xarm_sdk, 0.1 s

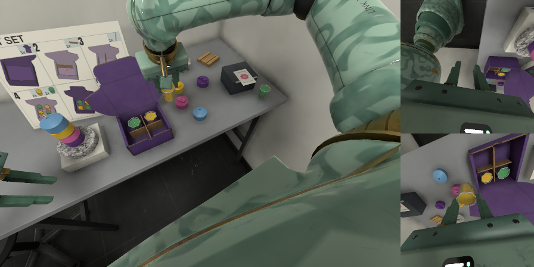R 487 -150 193, 27 -4 -96, 13 99 -1, 41. L 357 192 174, -14 -49 -86, 96 -28 1, 30. Base. Camera 122 -36 518, 45 -28 -85, -53 -85 0
right.set_servo_cartesian([487.3, -149.7, 193.2, -179.5, 15.6, 172.7])
right.set_gripper_position(314)
left.set_servo_cartesian([357.0, 192.3, 174.4, 179.5, 30.3, 73.2])
left.set_gripper_position(232)
base.move(0.0, 0.0, 0.0)

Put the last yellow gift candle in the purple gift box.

right.set_servo_cartesian([481.3, -99.8, 177.1, -179.7, 15.7, 174.1])
right.set_gripper_position(268)
left.set_servo_cartesian([357.2, 192.2, 174.4, 179.4, 30.4, 73.2])
